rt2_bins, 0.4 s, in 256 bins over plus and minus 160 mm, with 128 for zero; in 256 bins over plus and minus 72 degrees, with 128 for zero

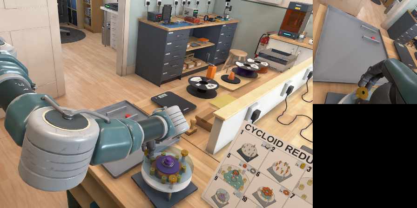R 396 -383 122, -1 2 -100, 49 87 1, 20, tips 14 29 125, 24 63 126, 6 64 126, -10 43 56, -22 42 51. Base. Camera -46 -775 659, 65 56 -51, 70 -70 12

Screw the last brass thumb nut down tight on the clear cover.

0 128 128 128 127 128 173 177 128 123 128 128 134 128 128 133 128 128 128 128 128 128 128 128 128 128
